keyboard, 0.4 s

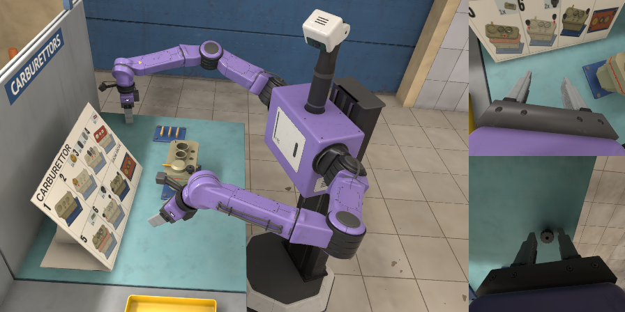R -352 901 1299, 0 100 0, -25 0 97, 42. L -135 815 717, -58 77 28, 44 0 90, 60. Base. Camera 929, 5 64 77, 100 -8 0

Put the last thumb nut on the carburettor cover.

R> r1 x28
